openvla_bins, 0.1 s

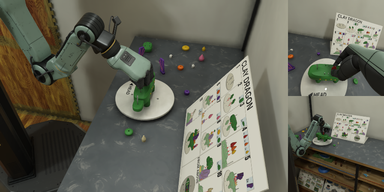R -2 -53 914, 19 48 86, 83 39 -40, 4, tips 20 39 148, 22 69 150, 8 54 76, -14 52 68. Base. Camera 715, -1 -72 -69

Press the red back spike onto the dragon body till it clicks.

128 129 129 128 128 128 0 128 130 127 128 126 127 128 128 128 128 128 128 128 128 128
